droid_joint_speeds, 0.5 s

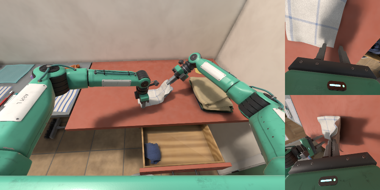R joints 66 33 -65 62 111 -84 7, 701 -176 926, -18 68 -71, 17 -68 -71, 2. L joints 83 15 -103 87 83 -75 -1, 587 -2 852, 0 0 -100, -96 -28 0, 39. Torso joints 655. Base. Head 0 48. Camera 136 -1 1444, 66 0 -75, 0 -100 0

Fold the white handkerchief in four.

[0.00, 0.00, 0.00, 0.00, 0.00, 0.00, 0.00, 1.00, -0.07, -0.04, -0.02, -0.06, -0.05, 0.04, 0.00, 0.65, 0.000, 0.000, 0.000, 0.000, 0.00, 0.00]
